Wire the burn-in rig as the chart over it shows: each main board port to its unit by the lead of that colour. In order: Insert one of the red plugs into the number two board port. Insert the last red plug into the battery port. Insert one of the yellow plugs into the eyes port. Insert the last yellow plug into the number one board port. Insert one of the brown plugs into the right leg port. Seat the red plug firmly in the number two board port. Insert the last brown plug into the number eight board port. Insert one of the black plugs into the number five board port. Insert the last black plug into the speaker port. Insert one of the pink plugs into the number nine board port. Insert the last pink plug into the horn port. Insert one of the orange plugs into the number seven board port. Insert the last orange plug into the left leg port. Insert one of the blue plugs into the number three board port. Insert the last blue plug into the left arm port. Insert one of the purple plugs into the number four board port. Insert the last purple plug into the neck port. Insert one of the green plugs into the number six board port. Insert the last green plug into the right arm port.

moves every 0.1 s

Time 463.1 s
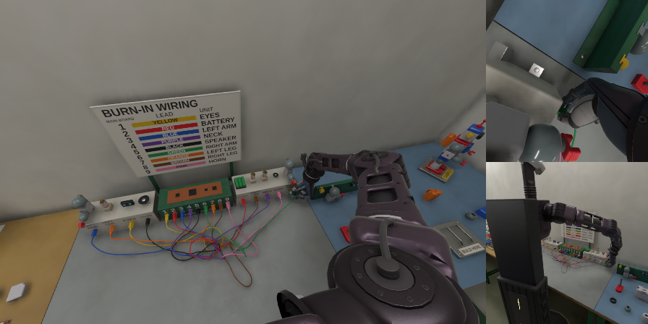C546 R553668360427568490569572492006t512530604i520548606m505550605r492536547l482535543e573578313 E472546

hold
hold
R499499500
R500499499t506527487i497482492m500488494
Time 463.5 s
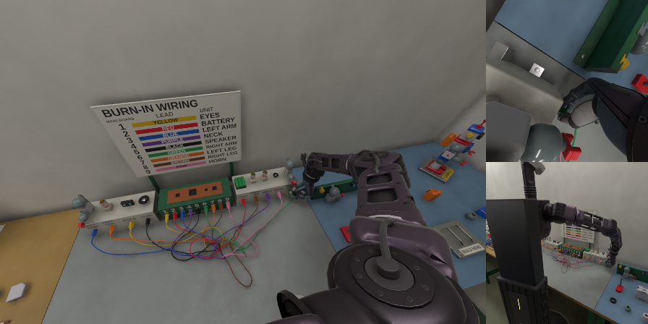C546 R553667360427568490569572492006t512530604i519548606m504549605r492536547l482535543e574578313 E472546

R499499501t508537477i496477488m500482490
R498499503t508538476i495476487
R497498505
R496498507m500481489
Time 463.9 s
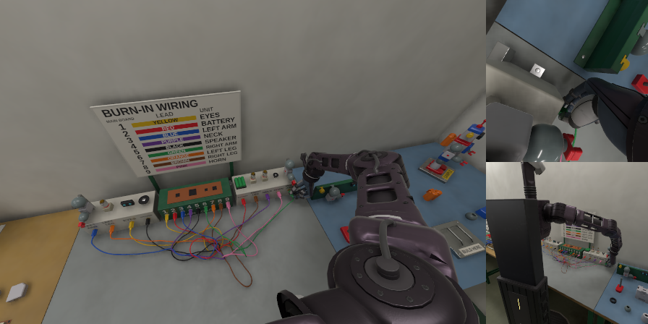C546 R553667361427568490569572492005t511531604i520547606m504549605r492536547l482535543e573578313 E472546

R495498507
R493498508
R493496509
R494495509
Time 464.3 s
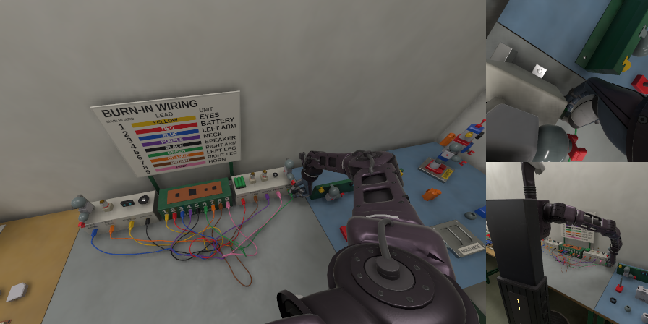C546 R552667363428568490569572492004t511532604i521548606m505550605r492536547l482535543e571579315 E472546

R496496508t509536478i494474486
R498497507
R498498507
R497500507
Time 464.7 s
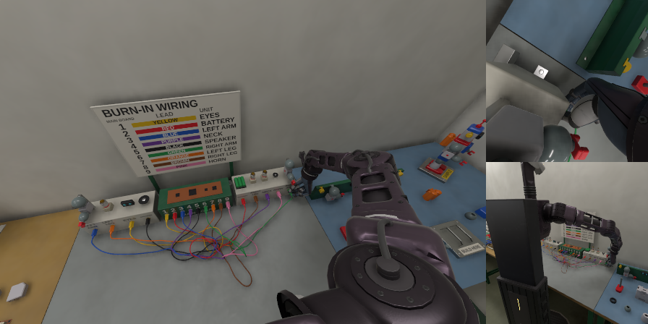C546 R552667363428568489569572491005t512532604i520548606m505550605r492536547l482535543e570579315 E472546

hold
hold
hold
R498499503
R500500500
